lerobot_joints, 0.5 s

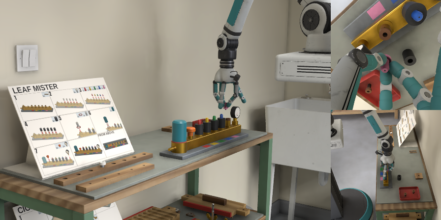R joints 32 38 113 0 28 -21, 465 -253 152, 0 0 -100, 98 -19 0, 8, tips 0 -12 146, 98 -32 141, 7 9 146, -7 10 146, -101 -33 139. Torso joints 859. Camera -163 1670 441, 42 -89 -16, -90 -43 1
{"j1.pos": 32.1, "j2.pos": 38.1, "j3.pos": 113.2, "j4.pos": 0.1, "j5.pos": 28.4, "j6.pos": -21.3, "grip.pos": 5, "thumb_x.pos": 0.0, "thumb_y.pos": -11.9, "thumb_z.pos": 146.0, "index_x.pos": 98.2, "index_y.pos": -32.1, "index_z.pos": 140.5, "middle_x.pos": 6.7, "middle_y.pos": 8.7, "middle_z.pos": 146.5, "ring_x.pos": -7.3, "ring_y.pos": 10.3, "ring_z.pos": 146.2, "little_x.pos": -100.8, "little_y.pos": -32.7, "little_z.pos": 139.4, "t1.pos": 859.3}

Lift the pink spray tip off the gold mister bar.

{"j1.pos": 27.7, "j2.pos": 53.4, "j3.pos": 95.3, "j4.pos": 0.0, "j5.pos": 31.2, "j6.pos": -16.9, "grip.pos": 0, "thumb_x.pos": 0.0, "thumb_y.pos": -2.9, "thumb_z.pos": 140.8, "index_x.pos": 89.9, "index_y.pos": -29.5, "index_z.pos": 144.9, "middle_x.pos": 1.0, "middle_y.pos": 1.2, "middle_z.pos": 141.0, "ring_x.pos": -2.8, "ring_y.pos": 3.8, "ring_z.pos": 141.6, "little_x.pos": -100.4, "little_y.pos": -32.5, "little_z.pos": 140.0, "t1.pos": 859.3}
